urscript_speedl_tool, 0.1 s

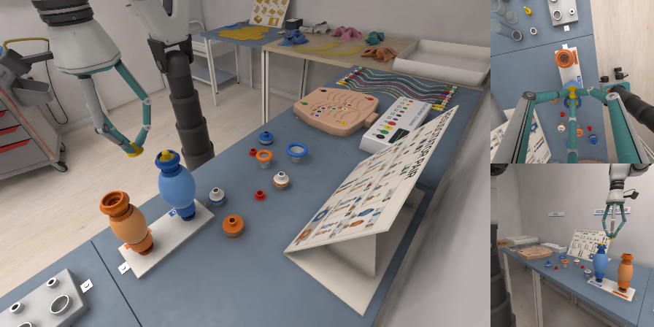R -231 253 352, 0 100 1, -9 0 100, 10, tips 0 -11 199, 10 6 199, -9 6 199. Base. Camera 540, -4 67 74, 100 6 0

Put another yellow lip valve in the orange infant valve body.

speedl(in_tool([0.109, -0.122, 0.098, 0.00, 0.00, 0.00]), a=5)
rq_move(255)
set_thumb([0.000, 0.000, 0.000])
set_index([0.000, 0.000, 0.000])
set_middle([0.000, 0.000, 0.000])
set_base([0.000, 0.000, 0.00])
